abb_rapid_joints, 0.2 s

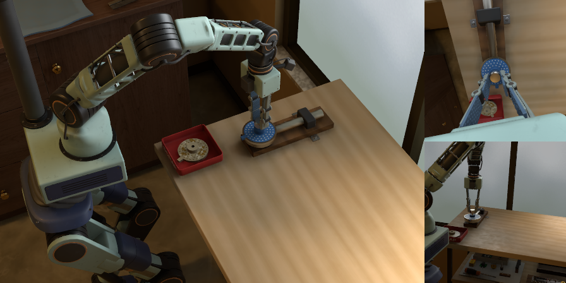R joints 53 40 61 108 -42 57 -167, 490 -60 905, 0 0 -100, 24 -97 0, 28. Torso joints 311. Camera -55 -1313 2273, 21 65 -73, 94 -34 -4
MoveAbsJ [52.9,40.2,60.9,107.9,-42.0,57.5,-166.9], vmax, fine, tool0;
g_MoveTo 27.9;
Set_torso [311.2];

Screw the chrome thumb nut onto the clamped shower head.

MoveAbsJ [52.6,40.5,60.4,108.1,-42.4,57.1,-166.7], vmax, fine, tool0;
g_MoveTo 18.3;
